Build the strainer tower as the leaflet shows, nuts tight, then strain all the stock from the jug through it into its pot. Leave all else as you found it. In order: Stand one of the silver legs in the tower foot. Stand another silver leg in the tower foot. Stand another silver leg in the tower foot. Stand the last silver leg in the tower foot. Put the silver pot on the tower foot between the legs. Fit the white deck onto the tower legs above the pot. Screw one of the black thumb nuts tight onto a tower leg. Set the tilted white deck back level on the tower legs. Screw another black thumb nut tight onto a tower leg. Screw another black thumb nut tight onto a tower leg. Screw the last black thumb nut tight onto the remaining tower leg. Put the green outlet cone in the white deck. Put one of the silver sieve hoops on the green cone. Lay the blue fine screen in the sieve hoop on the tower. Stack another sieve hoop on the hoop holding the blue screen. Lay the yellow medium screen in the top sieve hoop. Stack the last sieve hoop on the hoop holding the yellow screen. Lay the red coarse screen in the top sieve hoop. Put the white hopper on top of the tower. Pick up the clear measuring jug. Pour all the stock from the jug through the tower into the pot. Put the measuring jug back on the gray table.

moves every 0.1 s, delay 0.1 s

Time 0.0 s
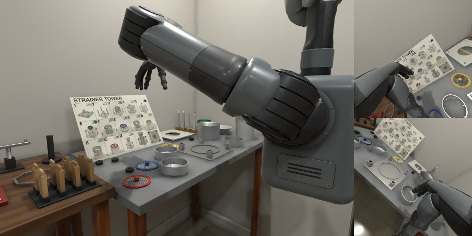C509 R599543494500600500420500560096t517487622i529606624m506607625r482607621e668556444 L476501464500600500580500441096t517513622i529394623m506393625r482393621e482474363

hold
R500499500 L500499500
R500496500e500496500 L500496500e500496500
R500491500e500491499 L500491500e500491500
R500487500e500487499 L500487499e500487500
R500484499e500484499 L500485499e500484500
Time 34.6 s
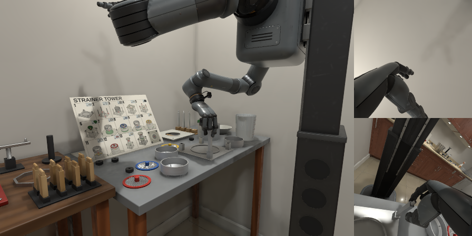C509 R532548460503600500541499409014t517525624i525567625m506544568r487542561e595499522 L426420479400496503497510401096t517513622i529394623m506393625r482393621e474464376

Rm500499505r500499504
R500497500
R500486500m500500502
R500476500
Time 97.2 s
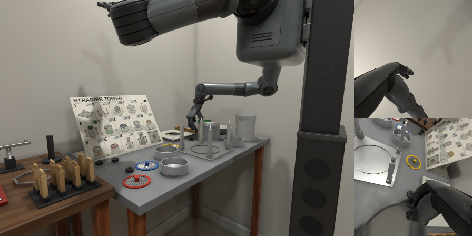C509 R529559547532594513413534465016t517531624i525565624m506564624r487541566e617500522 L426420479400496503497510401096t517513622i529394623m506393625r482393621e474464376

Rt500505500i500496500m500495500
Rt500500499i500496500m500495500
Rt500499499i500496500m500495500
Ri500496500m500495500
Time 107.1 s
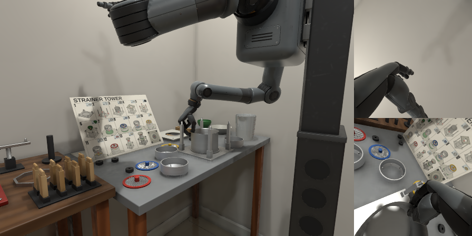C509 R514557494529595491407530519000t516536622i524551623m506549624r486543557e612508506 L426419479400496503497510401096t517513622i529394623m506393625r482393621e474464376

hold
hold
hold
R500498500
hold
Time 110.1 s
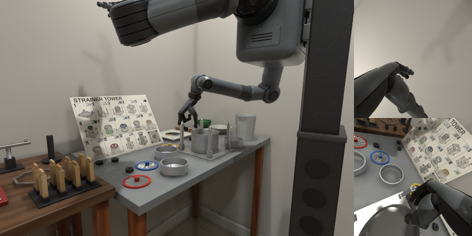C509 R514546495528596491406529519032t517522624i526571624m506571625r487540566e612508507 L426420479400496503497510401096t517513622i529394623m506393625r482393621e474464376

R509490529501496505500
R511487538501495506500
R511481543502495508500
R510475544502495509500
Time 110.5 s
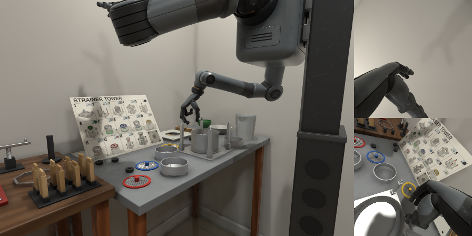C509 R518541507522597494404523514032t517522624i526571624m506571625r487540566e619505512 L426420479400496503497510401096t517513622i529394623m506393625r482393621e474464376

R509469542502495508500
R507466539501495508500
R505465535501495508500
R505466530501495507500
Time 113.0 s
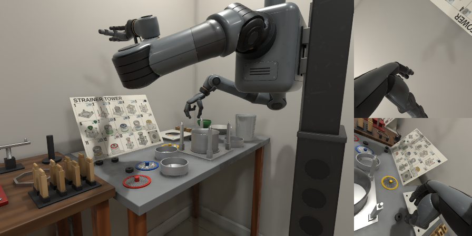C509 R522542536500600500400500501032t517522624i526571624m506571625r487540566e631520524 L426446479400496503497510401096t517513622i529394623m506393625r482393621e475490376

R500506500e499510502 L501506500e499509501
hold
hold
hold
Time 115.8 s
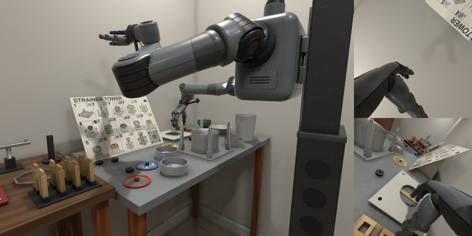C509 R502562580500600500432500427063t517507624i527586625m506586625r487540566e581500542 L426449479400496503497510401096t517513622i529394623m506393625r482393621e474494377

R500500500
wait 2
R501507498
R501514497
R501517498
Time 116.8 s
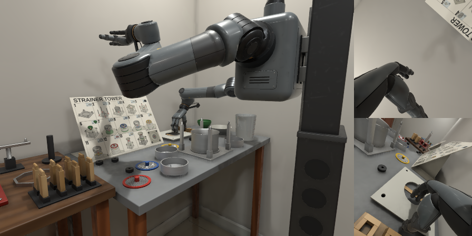C509 R503571579500600500432500427063t517507624i527586625m506586625r487540566e578502540 L426450479400496503497510401096t517513622i529394623m506393625r482393621e474494377

hold
hold
R500500501
R500502501
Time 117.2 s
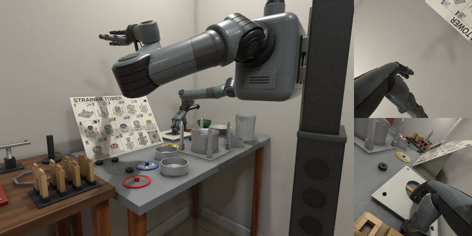C509 R503572579500600500432500427063t517507624i527586625m506586625r487540566e578502540 L426449479400496503497510401096t517513622i529394623m506393625r482393621e474494377

R500504500
R500505499
R500505499
R500505500
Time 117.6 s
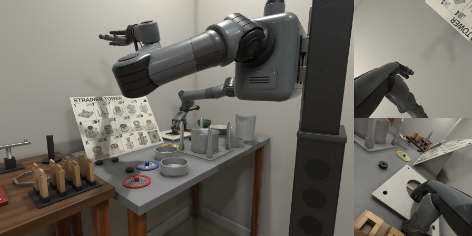C509 R502574579500600500432500427063t517507624i527586625m506586625r487540566e576502539 L426450479400496503497510401096t517513622i529394623m506393625r482393621e474494377

R500500500
hold
hold
hold
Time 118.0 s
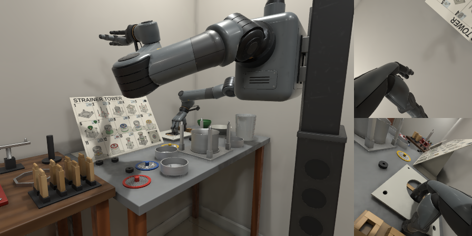C509 R502574579500600500432500427063t517507624i527586625m506586625r487540566e576502539 L426450479400496503497510401096t517513622i529394623m506393625r482393621e474494377

hold
hold
R500498500
R500497500
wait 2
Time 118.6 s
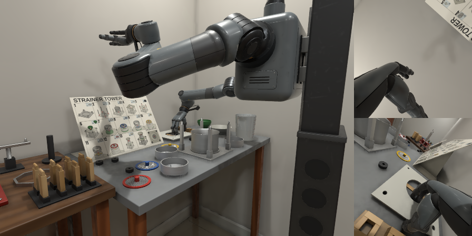C509 R502573579500600500432500427063t517507624i527586625m506586625r487540566e576502539 L426450479400496503497510401096t517513622i529394623m506393625r482393621e474494377

R500499500
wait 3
R501501500t500505500i500497500m500495500
hold
R500501500t500505500i500497500m500495500
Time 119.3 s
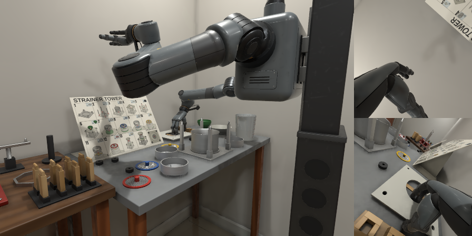C509 R502573579500600500432500427061t517508624i527586625m506586625r487540566e576502539 L426449479400496503497510401096t517513622i529394623m506393625r482393621e474494377

R499499500t500499500i500496500m500495500
R499490499i500496500m500495500
R500479499i500496500m500495500
R501471500i500495500m500495500
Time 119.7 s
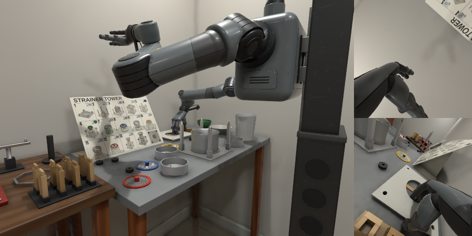C509 R502571579500600500432500427054t517510624i527581625m506579625r487540566e577502540 L426450479400496503497510401096t517513622i529394623m506393625r482393621e474494377

R502465499i500495500m500495500
R506460493i499494500m500495500
R511457486i499494500m500494500
R515461479i499494500m500494500
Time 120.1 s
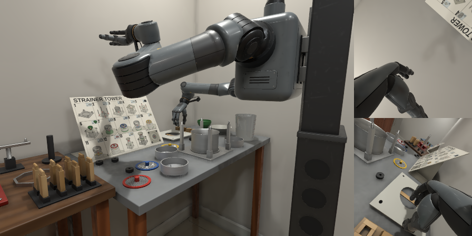C509 R503557578500600500432500427048t517509624i526575625m506573625r487540566e587503543 L426450479400496503497510401096t517513622i529394623m506393625r482393621e474494376

R517468475i499493500m500494500
R515478477499497500500i499493500m500494500
R511486480499494500500i499493500m500494500e516499502
R509490480499489500500i499493500m500494500
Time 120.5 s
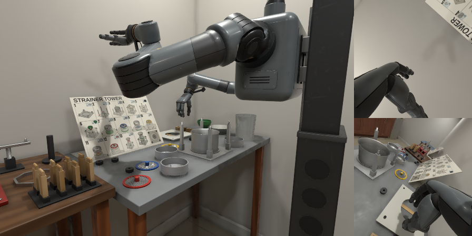C509 R511542568500600501433500426041t517509624i525567625m506565625r487540566e601505545 L426449479400496503497510401096t517513622i529394623m506393625r482393621e474494377

R510491477499485500500i499493500m500494500
R511490475499484500500i499493500m500494500
R511491474500483500500i499493500m500494500
R510492472500482500500i499493499m500494500
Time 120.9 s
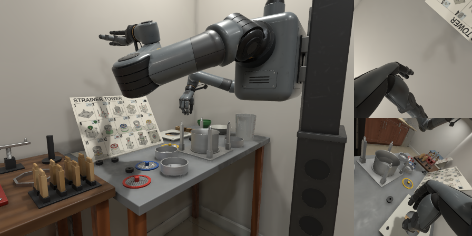C509 R515538558500600500449500414033t517509624i525559625m506558625r487540566e604504546 L426450479400496503497510401096t517513622i529394623m506393625r482393621e474494376

R509494472499482499500t501512499i500494498m500496498
R508495472499482499500t502530495i499488495m500490494r500500498e500497502
R507495471499482500500t500509500i500499500m500498500r500500501e501491505
R507495470499482500500t499505501r500500501e500488506
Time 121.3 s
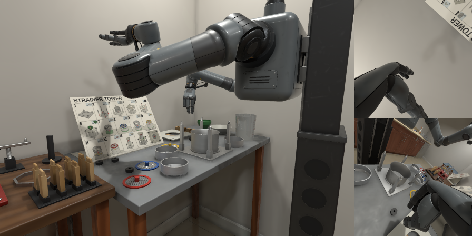C509 R520535546500600500475500403013t517521623i524549623m506551623r487540566e605504546 L426450479400496503497510401096t517513622i529394623m506393625r482393621e474494377

R506496470499482500500t499500502r500500501e498487506
R504497470500482500500t500506501e494491504
R503498470500482500500t500508500e492492504
R502498469499482500500t500508500e490491504
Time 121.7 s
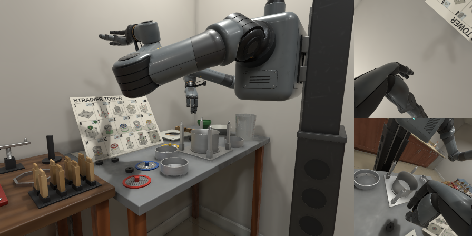C509 R522534533500600500502500400006t517528624i524551624m506551625r487540567e605499548 L426449479400496503497510401096t517513622i529394623m506393625r482393621e474494376

R501498470499483500500t500507500e488489504
R500498470500483500500t500507500e485489503
R500499469500482500500t500506500e482489502
R498499469499482500500t500506499i500499500m500499500e480490501
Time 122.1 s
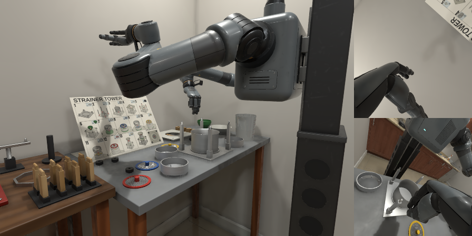C509 R523533519500600500529500404000t517537624i524551624m506551625r487540567e600495550 L426449479400496503497510401096t517513622i529394623m506393625r482393621e474494377

R497499470499483500500t502519492i499490496m500492495r500500498e477494498
R496500470500483500500t504529486i499484493m500487492r500500497e475492497
R495500470500482500500t504526488i499486494m500489493r500500497e473491496
R494500472499484500500t503517493i499490496m500494497r500500497e473491495
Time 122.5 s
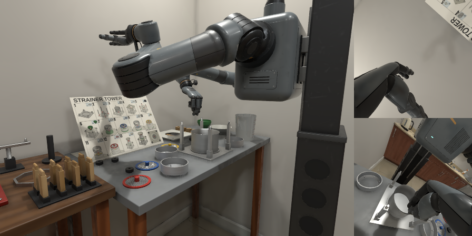C509 R522533506500600500554500416000t516543623i524551625m506548623r487540565e590491549 L426449479400496503497510401096t517513622i529394623m506393625r482393621e474494377

R494501475499486500500t501508497i500495498m500498499r500500497e475490495
R495502482500489500500t500500499i500499499m500502501r500500497e480491495
R497503489500492500500t500499499r500500497e486494496
R498502495r500501498e493497498
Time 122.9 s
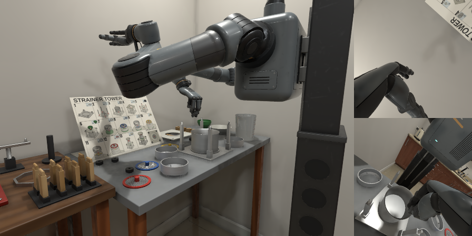C509 R520534495500600500571500429000t516542623i524552625m506549624r487540561e579487547 L426450479400496503497510401096t517513622i529394623m506393625r482393621e474494377

Ri500499500
R500500500r500501500
Rr500500501
hold
Rr500500501
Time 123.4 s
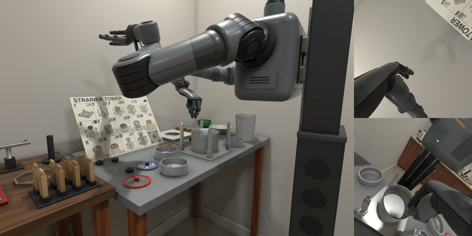C509 R519534494500600500573500432000t516540622i524552625m506550624r487541561e577486547 L426449479400496503497510401096t517513622i529394623m506393625r482393621e474494377

Rt500502500i500498499r500500501
hold
R500500501i500499500
R496504509501503499500t500493501i501508502m500509502r500500502
R492508518501507498500t500478502i502521502m500523502r500499504
R488512528502512498500t500468501i503528501m500532501r500499505
R486514535502515498500t500473500i503527499m500524499
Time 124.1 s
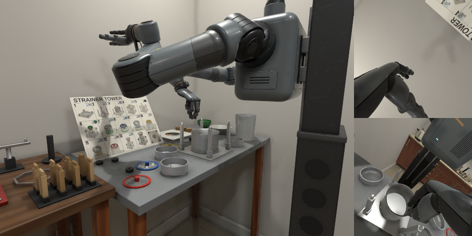C509 R518536497502600501569499428009t516534624i525560626m506559626r487541563e578486547 L426449479400496503497510401096t517513622i529394623m506393625r482393621e474494377

R487514539502516498500t501485499i502516498m500516499r500500502
R487514540503517499500m500507499
R488513539503518499500
R489512539503518499500t500499500e504497502
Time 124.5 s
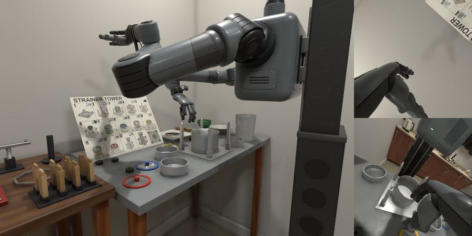C509 R511542514505600503550500413061t517508624i527585625m506585625r487540566e580487547 L426450479400496503497510401096t517513622i529394623m506393625r482393621e474494377

R490511539503517500500
R491510539503517501500
R493510536502517501500
R494508536502518501500
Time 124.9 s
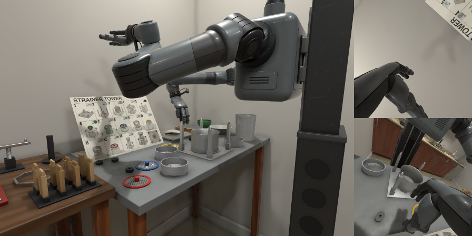C509 R507547531507600505525503403063t517507624i527586625m506586625r487540566e580487548 L426450479400496503497510401096t517513622i529394623m506393625r482393621e474494377

R494507535502518502500
R495507534502517502500
R496507533501517502500
R497507532501517502500
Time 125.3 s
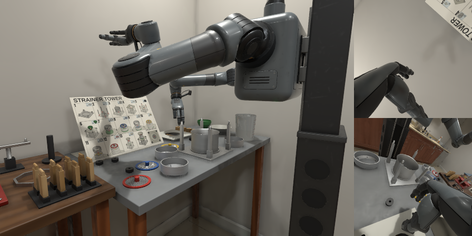C509 R504551547507600505498505400063t517507624i527586625m506586625r487540566e582488548 L426449479400496503497510401096t517513622i529394623m506393625r482393621e474494377

R498508531501517502500
R499508530501518502500
R499507529501518503500
R500508529500517503500e503499501
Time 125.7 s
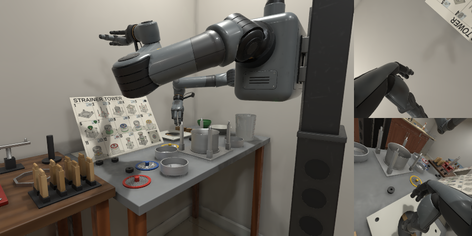C509 R502554560505600504472505404063t517507624i527586625m506586625r487540566e582488548 L426450479400496503497510401096t517513622i529394623m506393625r482393621e474494377

R500509527499517503500
R500509525500517502500
R501510522499516502500
R501509518499514502500
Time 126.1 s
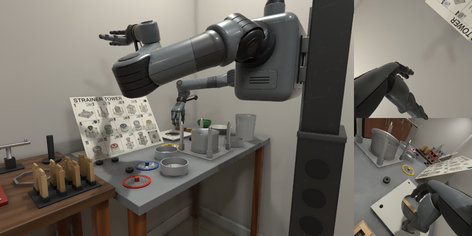C509 R502558573503600502447503415063t517507624i527586625m506586625r487540566e583489548 L426449479400496503497510401096t517513622i529394623m506393625r482393621e474494377

R501507513499511502500
R501505509500508501500
R500503505
hold
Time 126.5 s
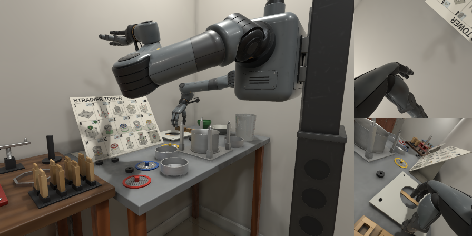C509 R502561579500600500433500426063t517507624i527586625m506586625r487540566e584491548 L426449479400496503497510401096t517513622i529394623m506393625r482393621e474494377

hold
R500499499
hold
hold
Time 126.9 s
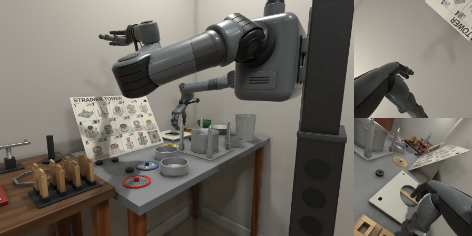C509 R502561579500600500433501426063t517507624i527586625m506586625r487540566e583491548 L426450479400496503497510401096t517513622i529394623m506393625r482393621e474494377

hold
R500509498
R500517496499501501500
R500520497
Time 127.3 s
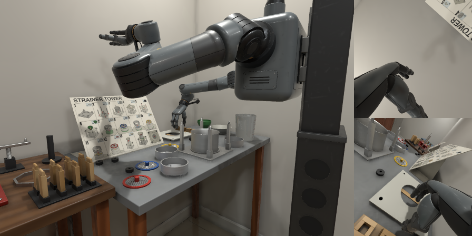C509 R502564579500600500432500426063t517507624i527586625m506586625r487540566e583491547 L426449479400496503497510401096t517513622i529394623m506393625r482393621e474494377

R500519499
R500517500
R500513500
R500508499
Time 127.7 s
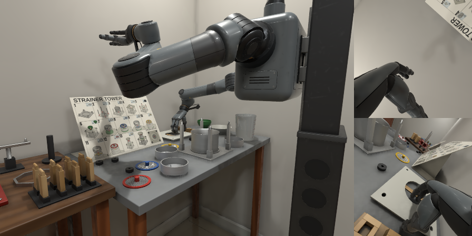C509 R502573578499600499432499427063t517507624i527586625m506586625r487540566e578495544 L426450479400496503497510401096t517513622i529394623m506393625r482393621e474494377

hold
hold
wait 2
Rt500503500i500498500m500497500
Rt500505500i500495500m500495500
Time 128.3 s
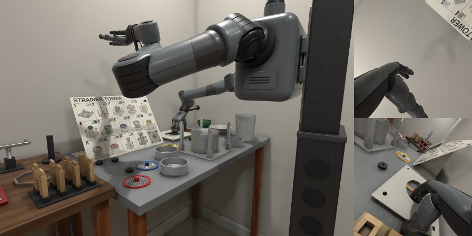C509 R502573578499600500432499427063t517507624i527586625m506586625r487540566e578495544 L426449479400496503497510401096t517513622i529394623m506393625r482393621e474494377

Rm500495500
Rt500499500i500495500m500495500
Ri500495500m500495500
Ri500495500m500495500
